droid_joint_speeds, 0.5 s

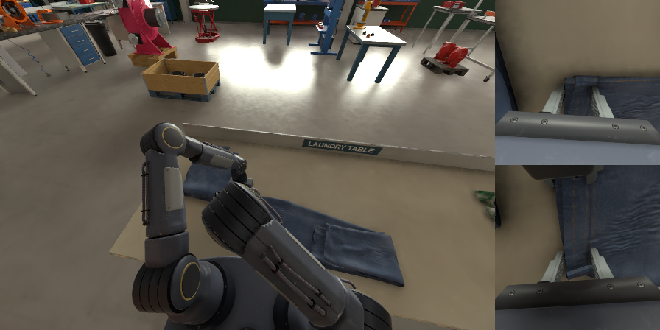R joints -72 75 -29 94 13 35 44, 352 123 837, 12 -14 -98, 0 -99 14, 44. L joints 10 57 18 95 -40 45 35, 468 122 838, -12 -13 -98, 0 -99 14, 43. Torso joints 571. Base. Head 11 49. Camera 50 17 1582, 64 13 -75, 20 -98 0

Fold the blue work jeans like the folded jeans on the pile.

[-0.01, 0.04, -0.03, -0.04, -0.03, 0.08, 0.02, 0.70, 0.06, 0.03, 0.05, -0.01, 0.04, -0.03, -0.07, 0.71, 0.000, 0.000, 0.000, 0.000, 0.00, 0.00]
